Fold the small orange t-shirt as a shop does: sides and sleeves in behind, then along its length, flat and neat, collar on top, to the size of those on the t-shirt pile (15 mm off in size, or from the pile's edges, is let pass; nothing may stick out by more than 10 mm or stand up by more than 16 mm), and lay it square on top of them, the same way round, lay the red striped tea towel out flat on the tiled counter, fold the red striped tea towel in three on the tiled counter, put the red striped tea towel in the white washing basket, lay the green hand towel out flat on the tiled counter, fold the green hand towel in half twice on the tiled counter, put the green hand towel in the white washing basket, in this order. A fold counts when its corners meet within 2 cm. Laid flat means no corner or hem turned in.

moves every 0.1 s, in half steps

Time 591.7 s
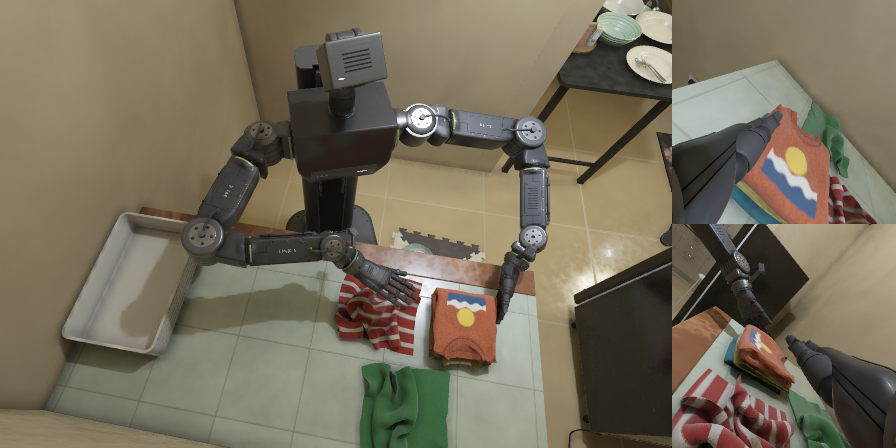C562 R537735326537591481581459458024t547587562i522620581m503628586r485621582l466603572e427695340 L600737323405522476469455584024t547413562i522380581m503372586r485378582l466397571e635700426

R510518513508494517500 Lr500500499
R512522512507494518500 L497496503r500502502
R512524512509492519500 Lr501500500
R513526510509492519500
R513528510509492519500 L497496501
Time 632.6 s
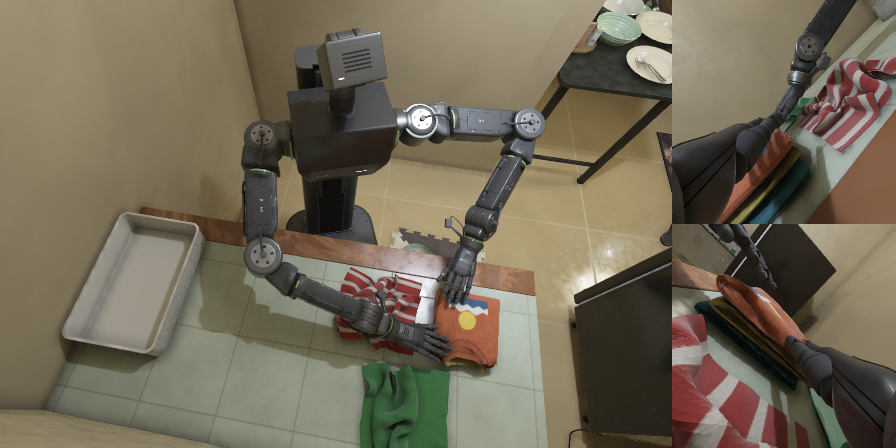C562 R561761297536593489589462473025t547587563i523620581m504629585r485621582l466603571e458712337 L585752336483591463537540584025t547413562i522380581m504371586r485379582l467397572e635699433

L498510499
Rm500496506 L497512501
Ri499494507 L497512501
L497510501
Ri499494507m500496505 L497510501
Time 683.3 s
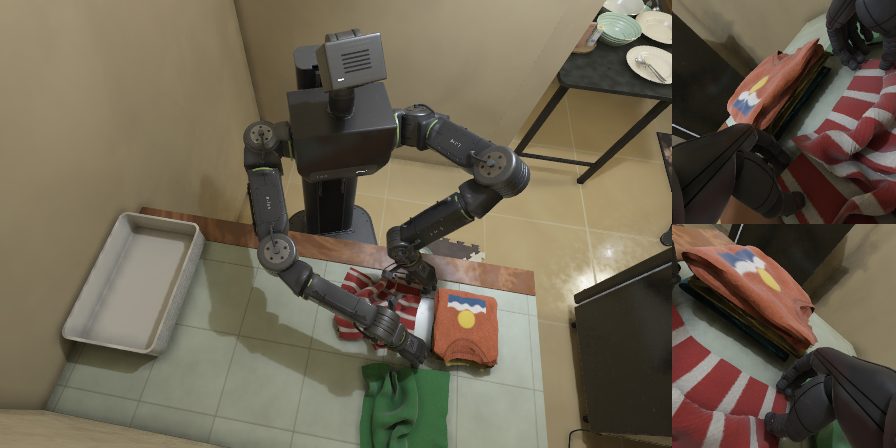C562 R554758291499600501593501463027t513520604i517559605m503560605r489559602l476562592e468707337 L563759335499600500412499548034t512484605i517437605m503437605r489437602l477435592e592662369

hold
Rt500499501i500499500m500499500r500499500l501499500 Lt500498500i500501500r500501500l500499500
Rt500503501i500495500m500495500r500495500l501495500 L497500501t500494500i500505500m500505500r500506500l500503500
R497500503r500495500 L495500502i500505500
R496502505t500505500i500495500m500495500r500494500l500495500 L494500504t500494500i500505500m500505500r500506500
R494504504t500505500i500495500m500495500r500494500l500495500 L494500504t500495500i500506500m500505500r500506500l500503500
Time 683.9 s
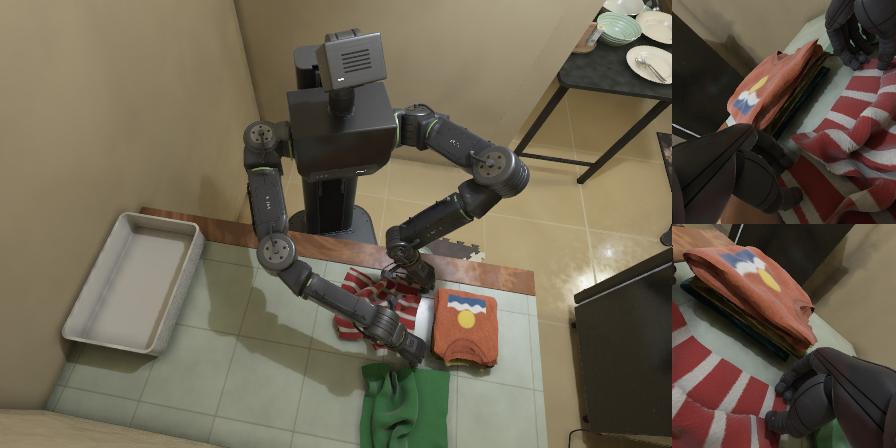C562 R553758292500600501593501463019t512522605i517554605m503554605r489553602l477556592e468707337 L563759335499600500412499548022t512478605i517443606m503443605r489444602l477438592e591662369

Rt500505500i500495500m500495500r500494500l500495500 L494502504t500495500i500506500m500505500r500506500l500504500
R495502502t500505500i500494500m500494500r500494500l500495500 L494502504t500495500i500506500m500505500r500506500
R495502502t500506500i500494500m500494500r500494500l500495500 L494502504t500495500i500506500m500505500r500506500l500504500
R495502502t500506500i500494500m500494500r500494500l500495500 L494502504t500495500i500506500m500505500r500506500l500505500
R495502502t500506500i500494500m500494500r500494500l500494500 L494504504t500494500i500507500m500505500r500506500l500505500
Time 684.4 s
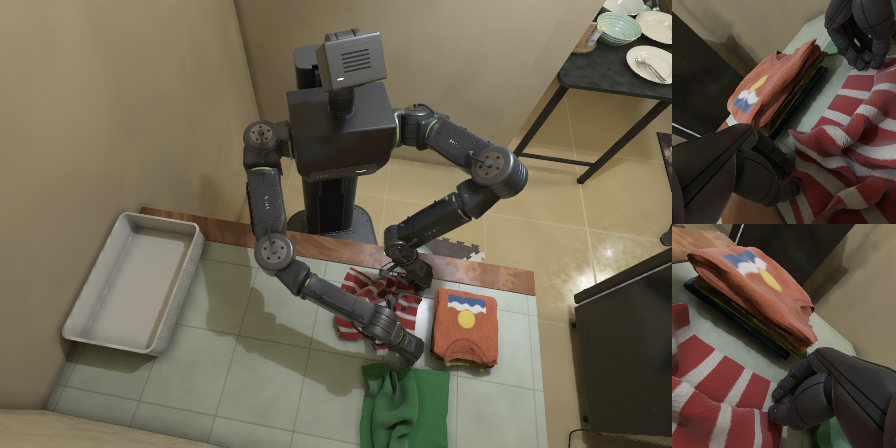C562 R552758292500600501593501463004t512529605i517545606m503545606r489543603l477548592e467707337 L561759336499600500412499548007t512471605i517452606m503450605r489453603l477445592e591662368

R494504504t500507500i500494499m500494500r500494500l500494500 L494502504t500494500i500507500m500505500r500506499l500506500
Rt500507499i500494498m500494499l500494500 Lt500494500i500507499m500505500r500506499l500506500
Rt500507499l500495500 Lt500493500i500508498m500506500r500506500l500506500
R499502502t501508499 Lt501492499m500506499l500506500
Ri500497499m500498500 Lt501496499i500504499m500507499l500506500
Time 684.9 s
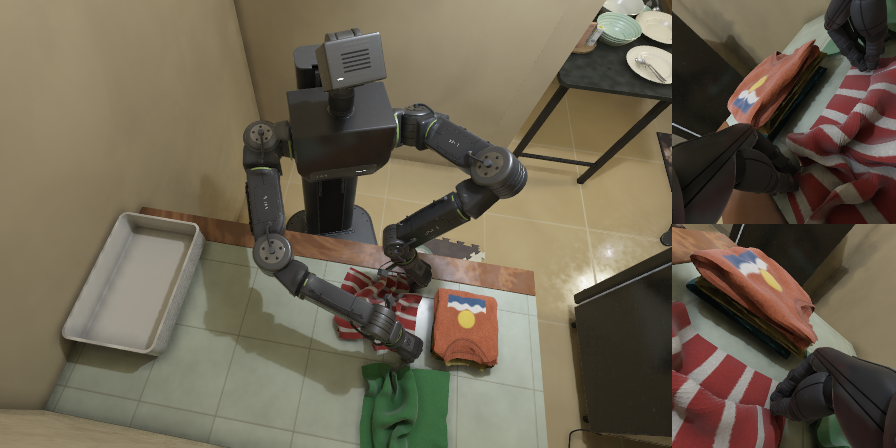C562 R552758292500600501593501463000t512534606i518541605m503540606r489538603l476540592e466707337 L561758336499600500412499548000t512468606i518456606m503455607r489461603l476454592e590662368

Rt501510497i500498499m500498499 Lt502485496i499509497m501506498l500507499
Rt503520491i499491496m501494497 Lt503470488i498516493m501509495
Rt504532483i498484493m502490495 Lt506458479i497522489m501512493
Rt506535478i497480490m502489493 L499502502t506456475i497525487m502513492
Ri497479489
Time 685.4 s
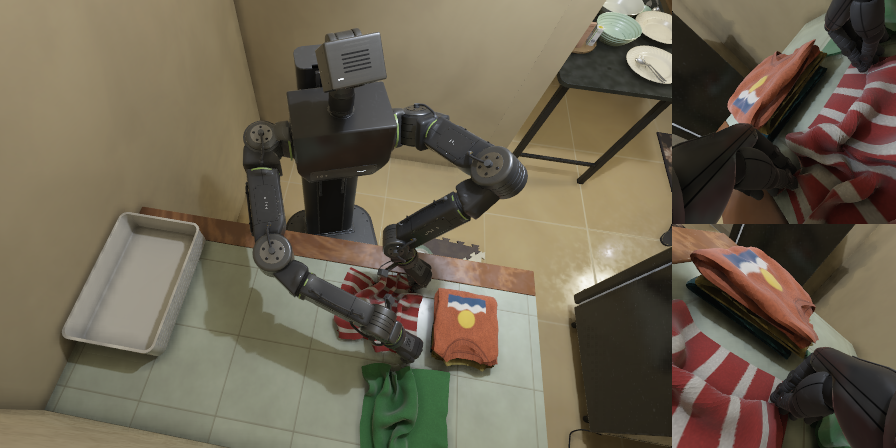C562 R552759292500600501593501463000t511543603i518541605m502538605r489538603l476540592e466707337 L561758336499600500412499548000t512466606i518455606m503457606r489461603l476460591e590662368

Lt506458476
Rt506529481
Lm503511494
hold
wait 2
R499494502t506525484i498483491m502492495r500501500l500501500
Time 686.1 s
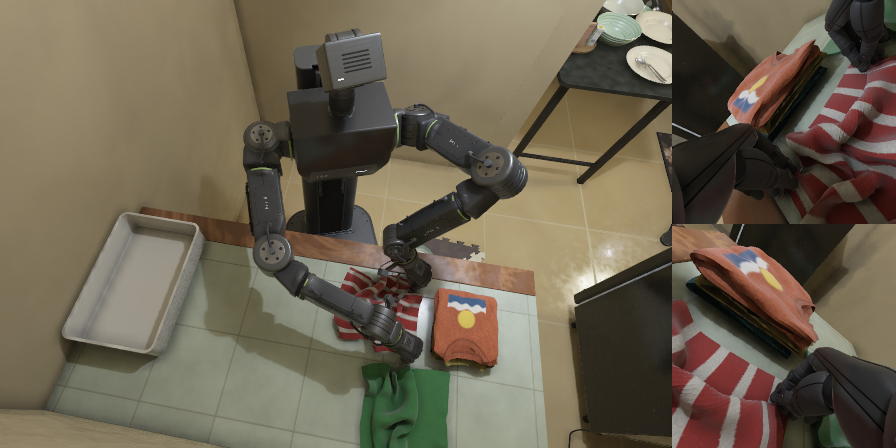C562 R552759292500600501593501463000t511545602i518541605m502538605r489538603l476540592e466707337 L561758336499600500412499548000t513466606i518455606m503459606r489462603l476460591e590662368

R499488502t504509494i499495497m501501498r500508500l498507501
R499484502t502485502i500512501m500516501r498519501l499519501
R499484502t502474503i501519500m499519501r499523501l500521500
R499486502500498500500t501473504i499516500m499520502r501515500l501514499
R500490500499496502500i499511500m501511500r502507499l501506499
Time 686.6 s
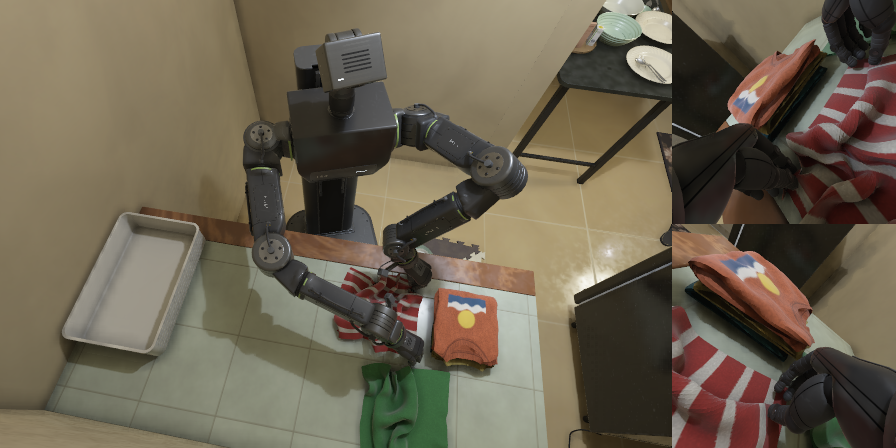C562 R552756292500600501593501463021t513524605i518558606m502557606r488561603l476560593e466706336 L561758336499600500412499548000t513466606i519455606m503459606r489462603l476460591e590662368

R502492501499494502500l501504499
R504494502501494503500
R506496502501494503500
R506498501501494503500
R509498499499492502500
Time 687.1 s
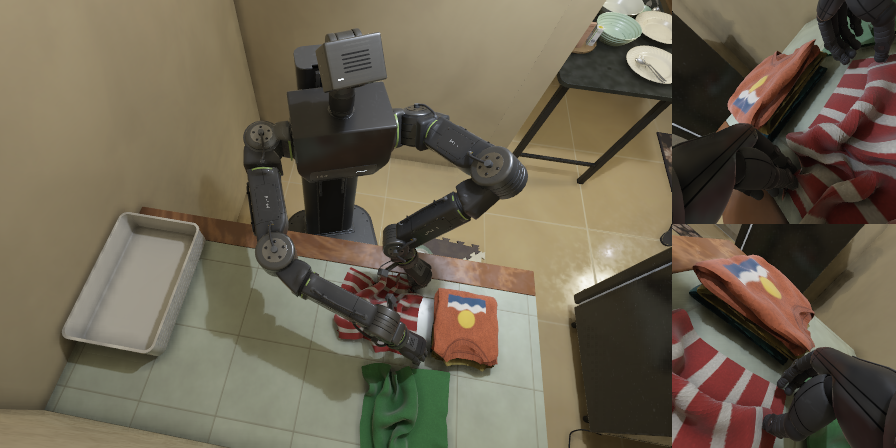C562 R553755292498600501594502467032t513517605i517562606m503562606r490562603l476564592e468705337 L561758336499600500412499548000t513466606i519455606m503459606r489462603l476460591e590662368

R509498499499492502500
R508498501499494502500
R508498501501496503500
hold
hold
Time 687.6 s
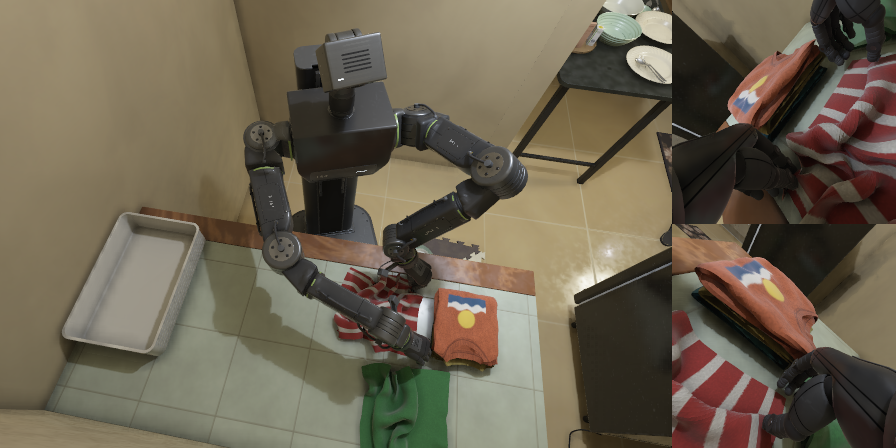C562 R555755292496600501596504471032t513517605i517562606m503562606r490562603l476564592e472705338 L561758336499600500412499548000t513466606i519455606m503459606r489462603l476460591e590662368

hold
hold
R499500502
R497504501
R497506503
R497508503
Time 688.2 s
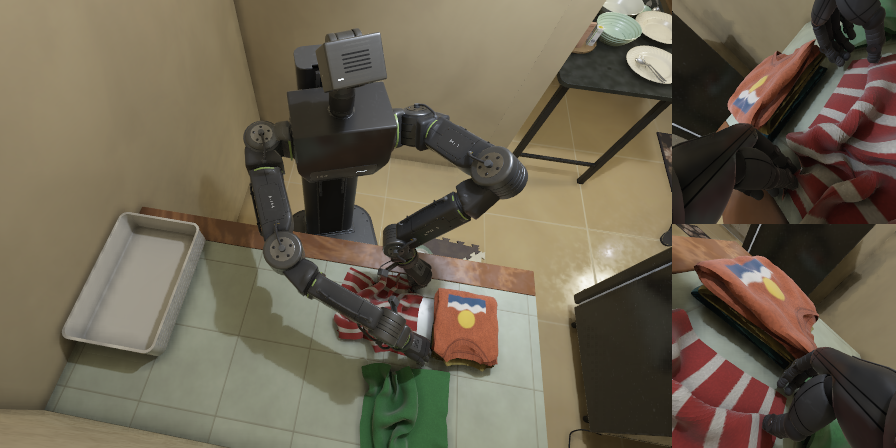C562 R555756292496600501596504471032t513517605i517562606m503562606r490562603l476564592e472705338 L561758336499600500412499548000t513466606i519455606m503459606r489462603l476460591e590662368

R497508503
R497508503
R497508503
R497508503
R497508503
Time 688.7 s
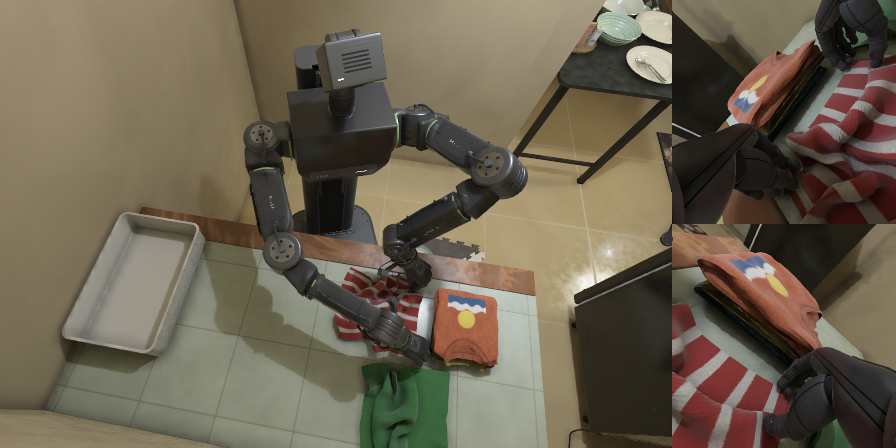C562 R554758292496600501596504471032t513517605i517562606m503562606r490562603l476564592e472707338 L561758336499600500412499548000t513466606i519455606m503459606r489462603l476460591e590662368

R497508503
R495508502
R495508502
R499498502t500499500 L499500502
hold
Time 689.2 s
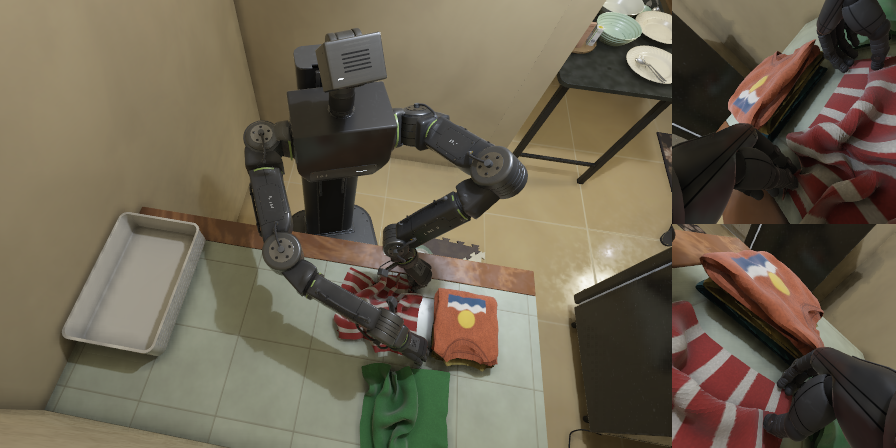C562 R554758292496600501596504471032t513518605i517562606m503562605r490562603l476564592e471707338 L561758336499600500412499548000t513466606i519455606m503459606r489462603l476460591e590662368

R500498500t500498500m500501500
hold
Rt500498499
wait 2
R497500501
R497502501t500500501
Rt500501501
R498502504
R498504504
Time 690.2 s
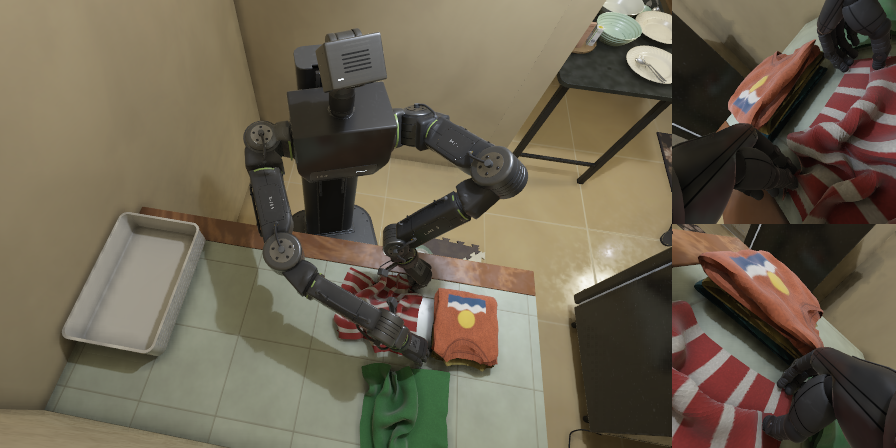C562 R554758292496600501596504471034t513516605i517562606m503562605r490562603l476564592e472707338 L561758336499600500412499548000t513466606i519455606m503459606r489462603l476460591e590662368

hold
hold
Rm500499500
Ri500500499
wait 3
R497504503t500495499i500505500m500506500r500505500l500505500
R492504503t500488499i500511500m500514500r500511500l500511500
R489502506t500486500i500510501m500515500l501509500
R484502506t501487500m500515500l501504500
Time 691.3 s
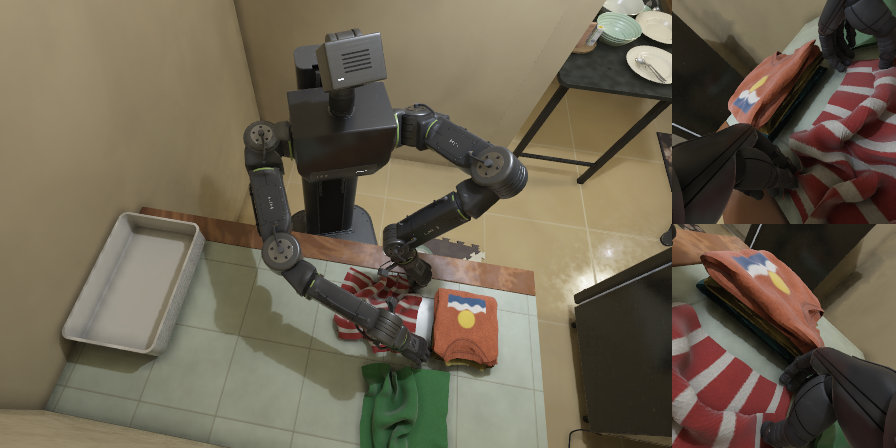C562 R553759292496600501596504471050t512508604i517572605m503569604r490572603l476574592e471707338 L561758336499600500412499548000t513466606i519455606m503459606r489462603l476460591e590662368

R486502507t501491499m500512500l500501500
R486504507t500497500 L500500500
R486502507t500507501i500498500m500499501r500496500l500496500
R484502506t500521500i500491500m500492501
R484504506t502533495i500484499m500487500
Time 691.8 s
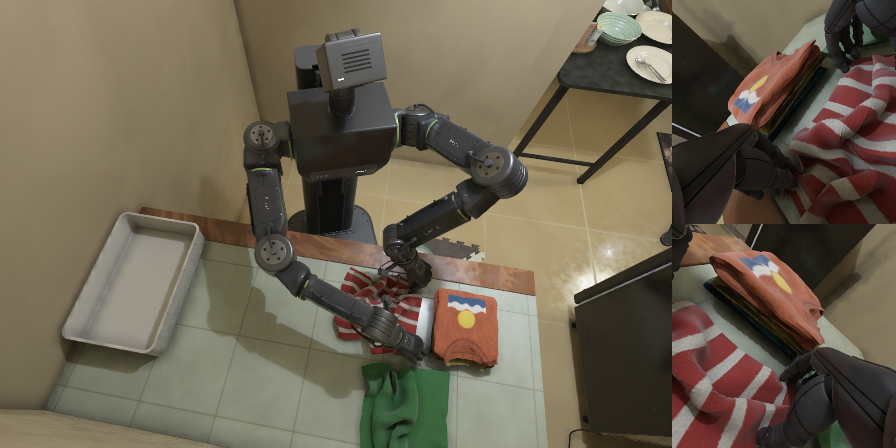C562 R551758293497600501596503471053t513509605i517571606m503577605r490570603l477571592e467708337 L561758336499600500412499548000t513466606i519455606m503459605r489462603l476460591e590662368

R484504506t502533491i500483498m500486499r500498500l500499500
R483504508t502521493i500486497m500486499r500493500l500493500
R485502509t500503500i500493499m500490500r500488500l500488500
R484502506t499494504i500498500m500493501r500488499l500488500
R486502507t499491504m500497501r500491499l500492500
